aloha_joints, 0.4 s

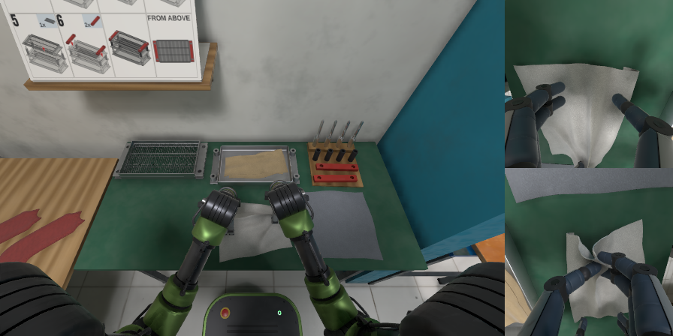R joints -27 -8 128 -17 -84 -156, 419 -84 860, -1 0 -100, -100 1 1, 0, tips 0 9 140, 12 21 145, -12 19 145. L joints -29 -10 128 -18 -82 -155, 403 78 845, -2 0 -100, 100 -1 -2, 68, tips 0 43 145, 12 -42 146, -12 -42 146. Torso joints 578. Base. Head 0 55. Camera 104 0 1573, 57 0 -82, 0 -100 0
[-0.512, -0.177, 2.230, -0.313, -1.440, -2.699, 0.54, 0.000, 0.043, 0.145, 0.012, -0.042, 0.146, -0.012, -0.042, 0.146, -0.474, -0.134, 2.235, -0.300, -1.472, -2.730, 0.00, 0.000, 0.009, 0.140, 0.012, 0.021, 0.145, -0.012, 0.019, 0.145, 0.578, 0.000, 0.000, 0.000, -0.001, 0.959]

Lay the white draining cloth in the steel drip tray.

[-0.524, -0.192, 2.188, -0.345, -1.395, -2.639, 0.54, 0.000, 0.043, 0.145, 0.012, -0.043, 0.146, -0.012, -0.042, 0.146, -0.474, -0.134, 2.235, -0.300, -1.472, -2.730, 0.00, 0.000, 0.019, 0.133, 0.012, 0.008, 0.141, -0.012, 0.006, 0.141, 0.578, 0.000, 0.000, 0.000, -0.001, 0.958]
